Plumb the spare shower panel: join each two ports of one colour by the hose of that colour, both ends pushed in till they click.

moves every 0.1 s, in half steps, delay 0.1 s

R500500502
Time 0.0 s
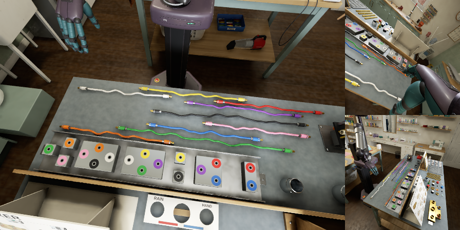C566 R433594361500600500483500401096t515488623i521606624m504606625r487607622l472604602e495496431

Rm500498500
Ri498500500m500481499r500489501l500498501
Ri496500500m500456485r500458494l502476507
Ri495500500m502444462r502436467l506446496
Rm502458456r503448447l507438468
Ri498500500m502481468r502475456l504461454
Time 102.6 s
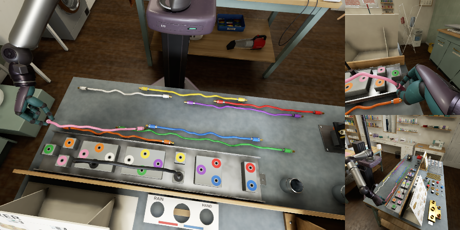C566 R383640306546583468442500418003t516534624i516559625m507545562r490543555l478542550e416561412

R504502554524492536500
R506504553524492536500
R509504551524492536500
R511506552524492538500t502516495
R511506552524492538500t502518494i503483494
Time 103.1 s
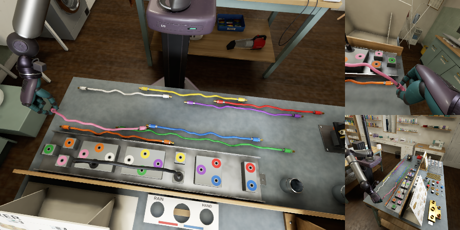C566 R382642318522597486447500415003t516534624i516559625m507545562r490543555l478542550e421544412

R510506554524492538500t501516494i503484494
R510506554524492538500t501520493i503481493
R510508556524492540500t501518494i503482493
R509510558522494540500t502519493i504481492
R508514561522494540500t502518494i504482493
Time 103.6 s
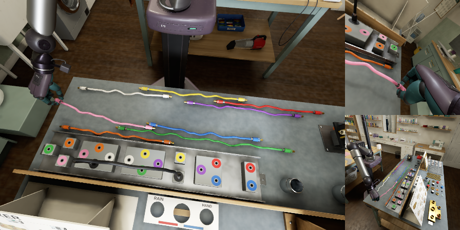C566 R383645330493600504452500412003t515534624i516559625m507545562r490543555l478542550e430528403

R508518563520494539500t502517494i503482493
R509532560520492537500t502521492i501479491
R508544553517494533500t503524490i502476489
R506552536513496524500t503521492i503479491
R503548523t502515495i503485494
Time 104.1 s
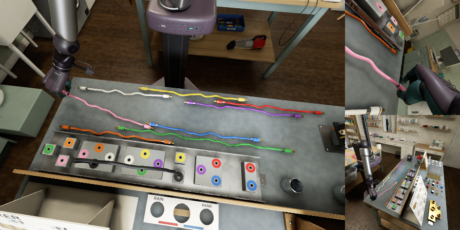C566 R383651343466593516457500410003t515534624i516559625m507545563r490543555l478542550e443523383

R502542511
R501534506
R502522502i502484494
hold
hold
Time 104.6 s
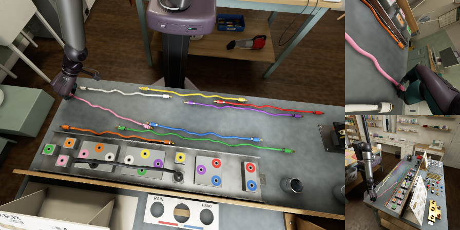C566 R383659344462591518457500410003t515534624i516559625m507545563r490543555l478542550e443529375

hold
Rt501512496i502488496
R502498500t500504499i500496499
Rt500499500i500501500
Rt500497500i500503500
Rt500495500i500505500
Rt500492500i499508500m500498504r500497503l500498503
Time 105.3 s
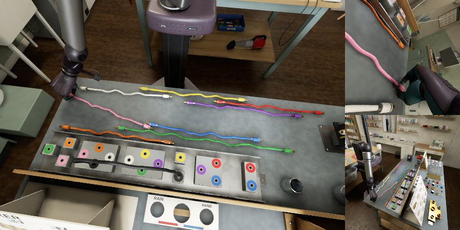C566 R383659344462591518457500410006t514532624i516561625m507545563r490543555l478542550e442530375

Rt500494500i499506500m500499504r500498506l501497504
Rm500500506r500499505l500498504
Rm500500503r500499507l500499503
Rm500498505l500501504
Rm500498504r500499505
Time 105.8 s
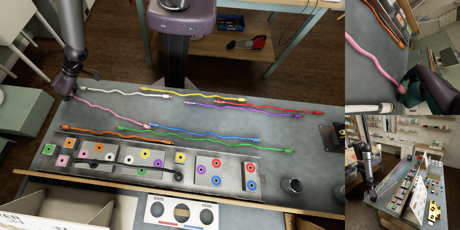C566 R383659344462591518457500410016t514525624i515569625m507544568r490541561l478540555e442530375

Rm500499504r500500502
R502494502l500500501
R508478502l501499502
R518458500m500501501
R553450494501500504500l500499501
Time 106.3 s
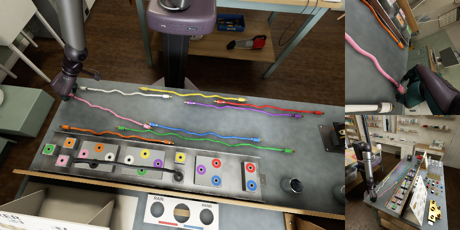C566 R383658344462591518457500410015t514525624i515569625m507542573r490540566l478540558e443529376

R591452490504500509500m499501501
R625466484509500516500
R642478481511500523500t500503500i500497500
R650488483514500528500t501508499i501491498r500500499
R650490483515500532500t500503500i500497500m500500501r499500500l501500500
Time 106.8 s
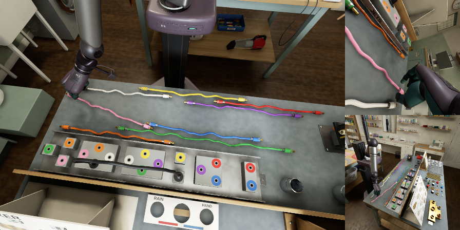C566 R402650342456587521457500410015t514525624i515568625m506543574r490540566l478539559e463521364

R649492485515500532500t502511498i502488497m500500499r500500499l501500499
R647494485516500530500t500498501i500502501m500500501r500500501l501500500
R639494487513500525500i499503501
R626494488512500521500l500500501e669526496
R599496490507500514500
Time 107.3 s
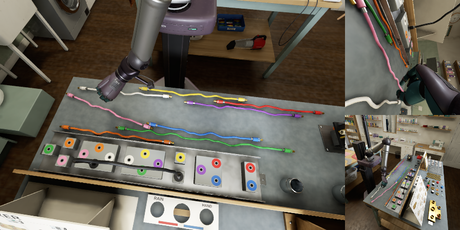C566 R434648338438573529457500410007t515531624i516563625m506543574r490540566l479539559e507526348

R571498494504502509500i500501500
R540500497
hold
R504500501
hold
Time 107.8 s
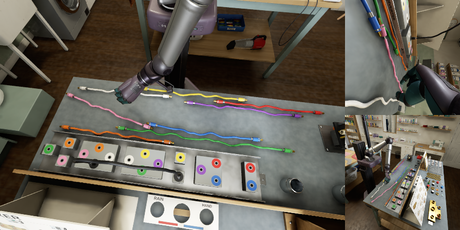C566 R449647337433567532457500410011t515528625i515565625m506543575r490540566l479539560e524528349

hold
hold
hold
R496500501
hold
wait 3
